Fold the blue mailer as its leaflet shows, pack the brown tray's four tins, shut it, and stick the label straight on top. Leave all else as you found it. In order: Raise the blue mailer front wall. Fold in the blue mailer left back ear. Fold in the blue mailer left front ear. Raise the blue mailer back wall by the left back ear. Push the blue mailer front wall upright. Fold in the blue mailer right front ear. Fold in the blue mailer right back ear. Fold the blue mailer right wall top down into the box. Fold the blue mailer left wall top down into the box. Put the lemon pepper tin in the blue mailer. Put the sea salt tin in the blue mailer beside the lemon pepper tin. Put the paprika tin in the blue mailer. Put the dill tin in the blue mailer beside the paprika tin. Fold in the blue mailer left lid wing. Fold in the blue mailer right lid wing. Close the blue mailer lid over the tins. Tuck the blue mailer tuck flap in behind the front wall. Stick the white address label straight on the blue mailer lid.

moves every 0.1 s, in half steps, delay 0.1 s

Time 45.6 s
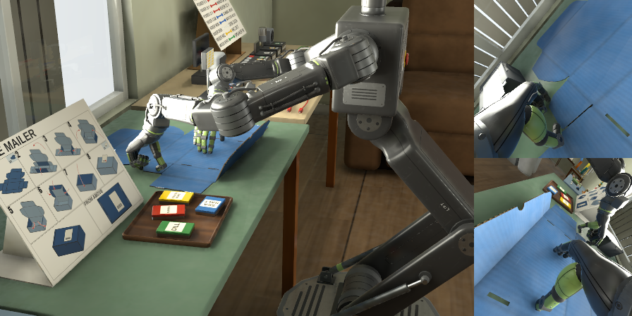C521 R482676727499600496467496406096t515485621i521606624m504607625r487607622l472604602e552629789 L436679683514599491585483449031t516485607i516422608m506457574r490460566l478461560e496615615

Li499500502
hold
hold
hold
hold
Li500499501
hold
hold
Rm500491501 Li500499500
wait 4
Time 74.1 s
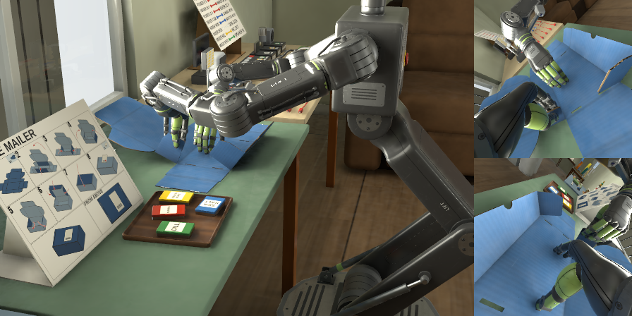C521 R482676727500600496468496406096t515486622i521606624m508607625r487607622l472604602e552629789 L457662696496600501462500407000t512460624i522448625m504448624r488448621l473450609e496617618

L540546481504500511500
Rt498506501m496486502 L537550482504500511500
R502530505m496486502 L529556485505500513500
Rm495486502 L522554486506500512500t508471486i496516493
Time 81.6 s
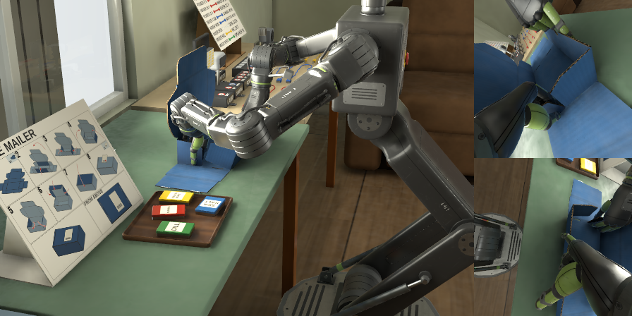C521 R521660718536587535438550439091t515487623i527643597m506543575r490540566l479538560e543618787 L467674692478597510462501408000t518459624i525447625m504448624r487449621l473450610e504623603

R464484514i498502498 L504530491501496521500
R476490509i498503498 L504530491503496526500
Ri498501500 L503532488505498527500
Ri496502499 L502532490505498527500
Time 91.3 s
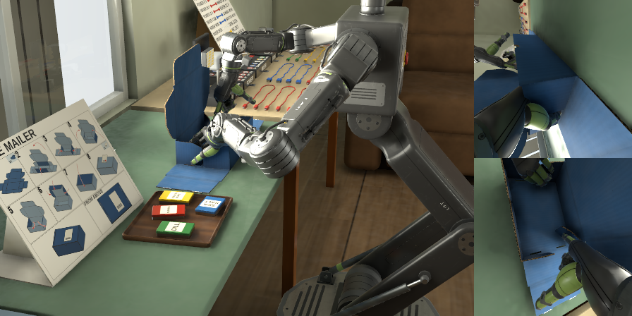C521 R499658751546586521421551464092t515487623i523646595m506543575r490540566l479538560e553611801 L468674692430569520469496405000t516460624i520447625m504448625r488450620l473451609e519630590

R465498485i506504493
R490496498i509504493
R517474506i509504493
R533452514499496502500i506504493
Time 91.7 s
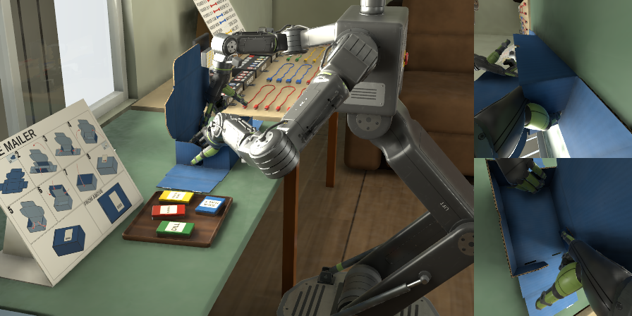C521 R494658749547586520421551465093t515487623i531647592m506543575r490540566l479538560e547610796 L468674692430569520469496405000t516460624i520447625m504448625r488450620l473451609e519630590

R536440522500490500500i499504493
R531442528499482502500i493503496
R521458526492470507500i493498503
R511474523485460513500i496497505
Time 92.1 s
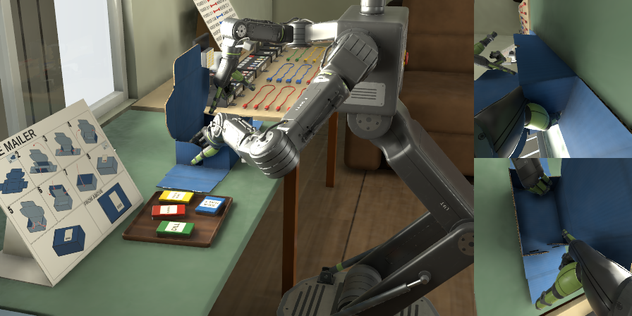C521 R500646754542588524424548456094t515487623i529650588m506543575r490540566l479538560e552606802 L468674692430569520469496405000t516460624i520447625m504448625r488450620l473451609e519630590

R506482520482454516500i499494508
R506482520481454517500
R506482520481454517500i500497504
R506482520481454517500
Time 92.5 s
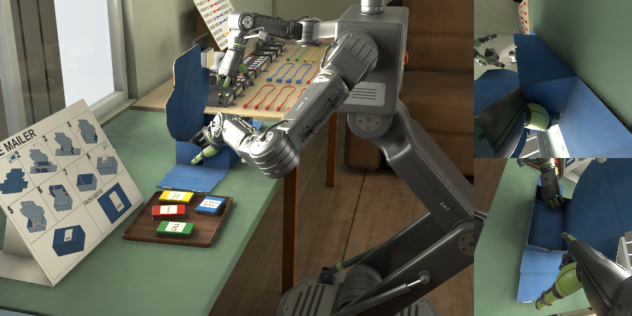C521 R501642759523595522439532428091t515487623i527644596m506543575r490540566l479538560e561606808 L468674692430569520469496405000t516460624i520447625m504448625r488450620l473451609e519630590

R506482520480454515500
R504484520482458516500
R501490512489474510500
hold
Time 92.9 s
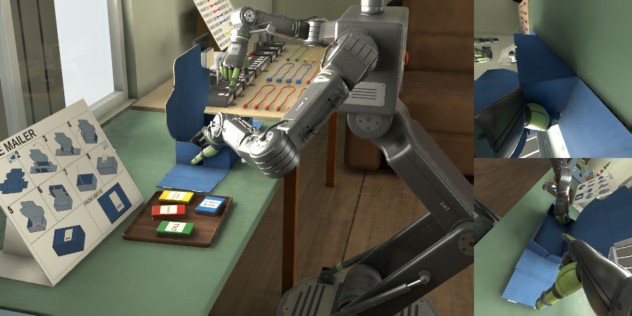C521 R501639763506599513462514409091t515487623i527644597m506543575r490540566l479538560e568607811 L468674692430569520469496405000t516460624i520447625m504448625r488450620l473451609e519630590

hold
hold
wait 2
Ri499495505m500500504r500500501
Ri497484515m499501520r500498512l501499504
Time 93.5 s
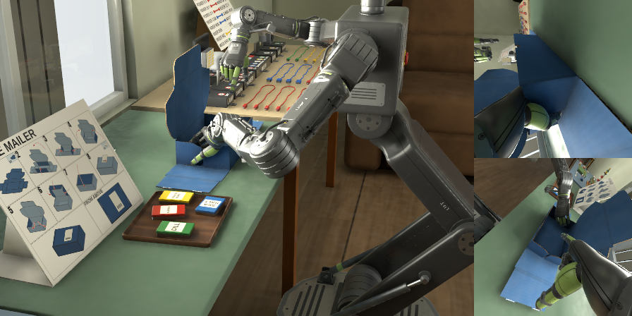C521 R501639763505599513464514408091t515487623i527644597m506543575r490540566l479538560e569607811 L468674692430569520469496405000t516460624i520447625m504448625r488450620l473451609e519630590

Ri495472522m498522541r498509538l501501526
Ri496471519m498555543r497539553l497524546
Ri497482511m499553528r496564540l492559538
Ri499489505m500538508r499549517l492562515
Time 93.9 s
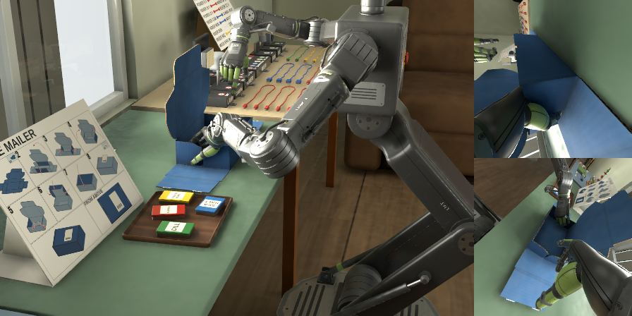C521 R501639763506599513464514408089t515487623i522617619m504565617r488550607l479540589e569607811 L468674692430569520469496405000t516460624i520447625m504448625r488450620l473451609e519630590

Rm500517500r501525500l497537497
Rr501512497l500513495
R503500504496498503500t500505502i500490502m500494500r500500498l501495502
R513506528477494507500t500512502i500483502m500488500r500491499l500495503 L502528490506502510500
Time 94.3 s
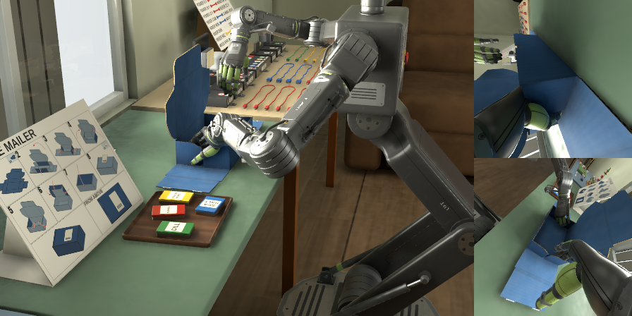C521 R501639763506599513464514408096t515487623i521607624m504605625r488601623l472600604e569607811 L468674692430569520469496405000t516460624i520447625m504448625r488450620l473451609e519630590

R521514559456488514500i500485501m500488500r500488500l500494503 L502528490509500509500
R521526581445490518500t500511500i500490500m500490500r500490500l500494503 L502528490511500510500
R514538586444492520500i500496500m500495500r500495500l500498501e563526508 L502528490511500510500
R504560584447496519500m500496500r500497500l500496501 L502528487511500510500
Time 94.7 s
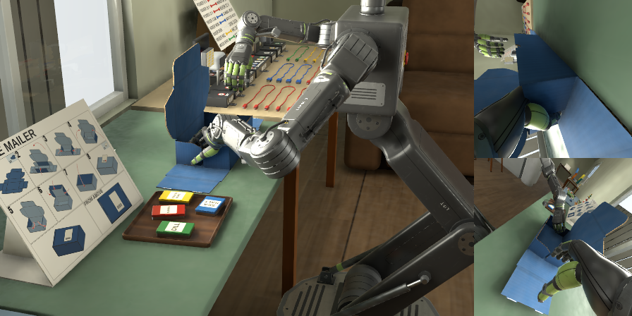C521 R505642773497599485470485406075t515500626i521589625m504591625r488591622l472593608e582611815 L468674692431569522469499405000t516460624i520447625m504448625r488450620l473451609e519630589

R496582573450500516500t500501499m500499500 L502528487512500508500
R494602535462500511500t500506501i500494500m500496500 L501528489514500509500
R494606495474500508500t500503500i500500499m500499500 L501528489511500510500
R492570470t501511500i500495500m500497500 L502528490508500511500
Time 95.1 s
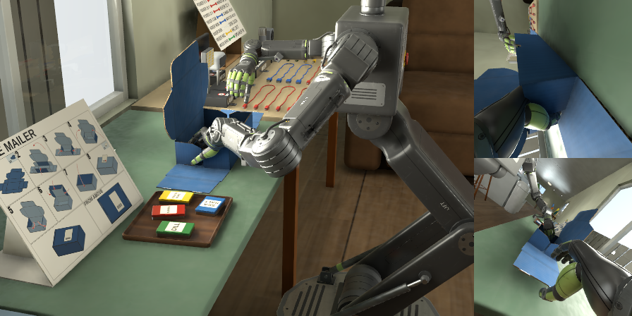C521 R504658787485586451475449418067t515505625i521586626m504587626r488588622l472589609e584621811 L468674691432569526470506405000t516460624i520447625m504448625r488449620l473451609e520629587

R489526462497498501500t500499499i500503500m500501500
R488504461
R488502459e499502497
R488502459
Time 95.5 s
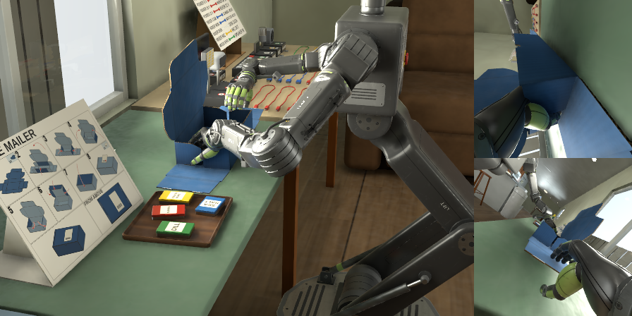C521 R502667780484583446476444421063t515508624i521586625m504587626r488588622l472589609e581628807 L468674691433569527469507405000t516460624i520447625m504448625r488449620l473451609e520628587

R489500462
R494502475
R498500490
hold
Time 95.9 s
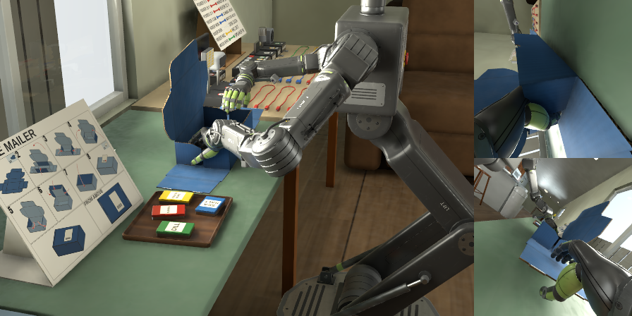C521 R500668773484583446476444421065t515506624i521587625m504587626r488588622l472589609e581629807 L468674691433569527469507405000t516460624i520447625m504448625r488449620l473451609e520628587

hold
hold
hold
R498498499
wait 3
L501530494498500513500
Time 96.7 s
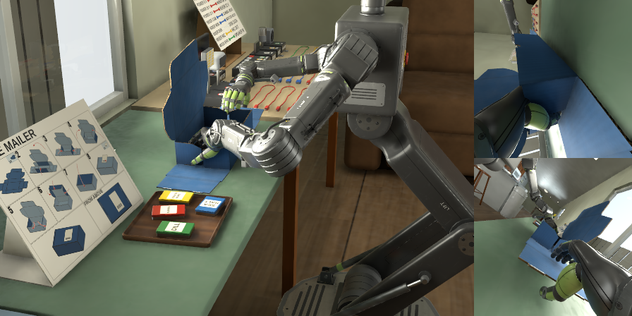C521 R500668773484583446476444421065t515506624i521587625m504587626r488588622l472589609e581629806 L468674691433569527469507405000t516460624i520447625m504448625r488449620l473451609e520628587

L503530495493500514500
L503530495490500515500
R499496497498500499500 L503530495490500515500
R495476487490500502500 L503530495490500515500
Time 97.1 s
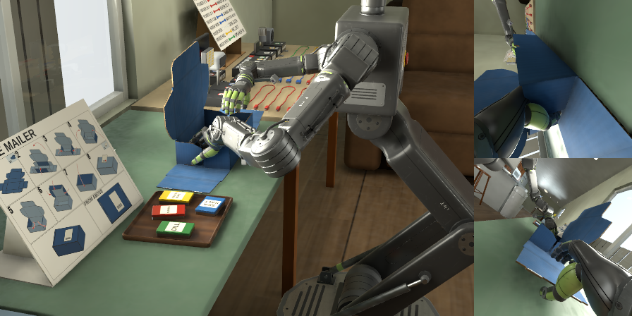C521 R500668773484583446476444421066t515506624i521587625m504587626r488588622l472589609e581629806 L468674691431569523468500405000t516460624i520447625m504448625r488450620l473451609e519629588

R491456476481500507500 L503530495490500515500
R489450466479500508500 L501530494494500513500
R487452458482500505500
R484458450488502503500
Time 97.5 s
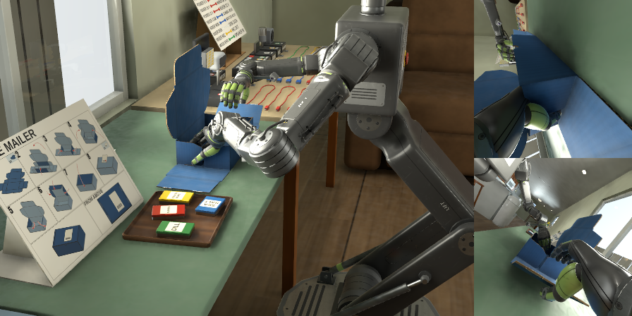C521 R498659767481575436479433429067t515505624i521587625m504587626r488588622l472589609e581630806 L469674692430569518468493406000t516460624i520447625m504449625r488450620l473451609e518630590

R484464446492500503500t500502501e495502497
R483468443495500502500e490500498
R481470442e486500496
R480472440t500504500
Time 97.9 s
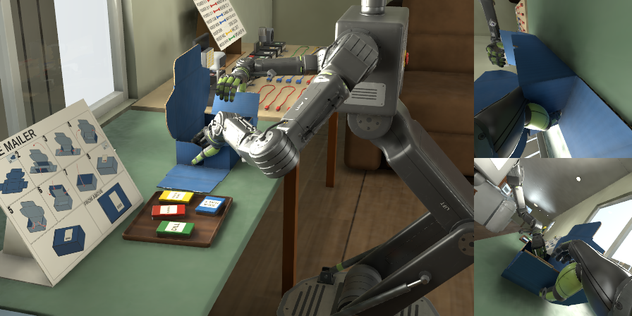C521 R495652756480571432479429432068t515504625i521587625m504587626r488588622l472589609e580630805 L469674692429568519468493405000t516460624i520447625m504449625r488450620l473451609e518631590

R481474438
R481480438t500504500
R481484442
R489488464t501503500
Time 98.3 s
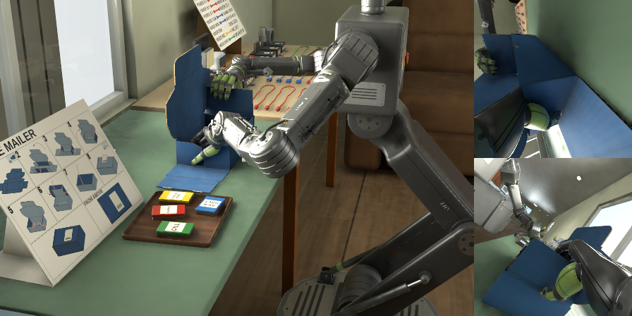C521 R491647743480571432479429432066t515506625i521587625m504587626r488588622l472589609e576631803 L469674692429568518468493405000t516460624i520447625m504449625r488450620l473451609e518631590

R496494485
Rt501506500
hold
R501498503500500500500t501504500i500499500r500495500l500496500
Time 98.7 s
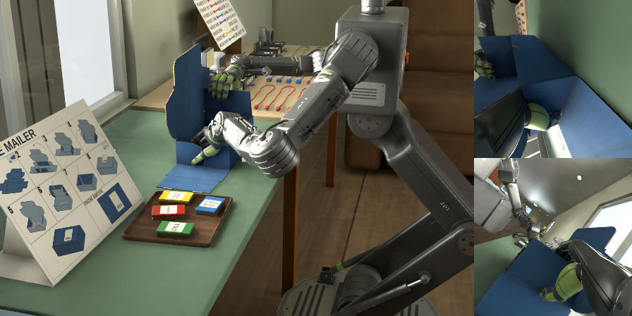C521 R490646741480571432479430432068t514504624i521587625m504587626r488588622l472589609e574632802 L469674692429568519468493405000t516460624i520447625m504449625r488450620l473451609e518631590

R511486538505500498500t501509500i500496500m500498499r500493500l500494500e512476521
R522470579511500496500
R530462601515500496500t500508500i500495500m500496500r500496500l500496500
R531466603516500494500t500499500i500501500m500499500r500503500l501502501
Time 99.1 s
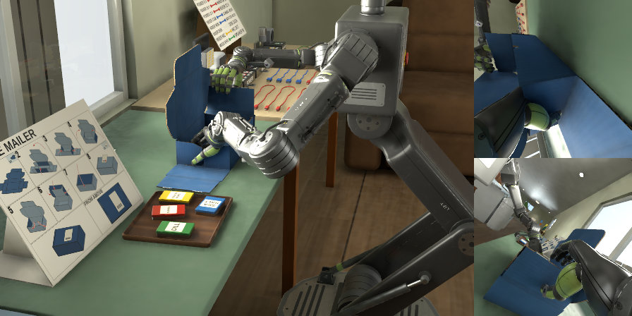C521 R494642752481575436478434428058t515511624i521583625m504585625r488582622l472583609e577627806 L469674692429568519468493405000t516460624i520447625m504449625r488450620l473451609e518631590

R531484603516500494500t500497500r500504500
R532504604516500494500m500501500e525464523
R531518603513500495500l500502500e518470518
R529528598512498494500
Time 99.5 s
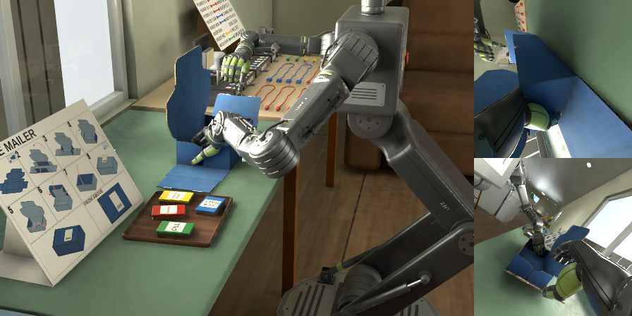C521 R501640775483582446476443421060t515509624i521584625m504584625r488585622l473586610e583619812 L469674692429569518468492405000t516460624i520447625m504449625r488450620l473451609e518631590

R524554580508498497500
R517580557
R504596511
R491590467501500498500
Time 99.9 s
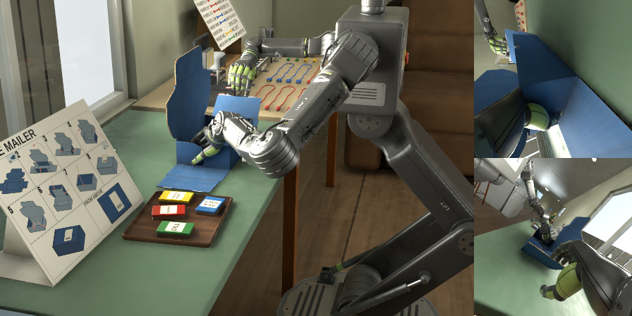C521 R505654791484584449476446419060t515509624i521584625m504585625r488585622l473587610e584619812 L469674692429569518469492405000t516460624i520447625m504449625r488450620l473451609e518631590

R484548446498500499500
R480502440492500503500e496512494
R481474442489500504500
R483468443490500502500
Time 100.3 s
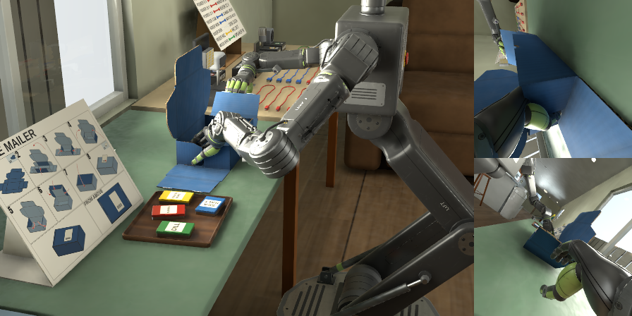C521 R502661780484582445476443421060t515509624i521584625m504585625r488585622l473587610e582625809 L469674692429568518469492405000t516460624i520447625m504449625r488450620l473451609e518631590

R482468440490500502500
R482472440489500504500
R482476440491500505500
R480480440492500503500m500501501
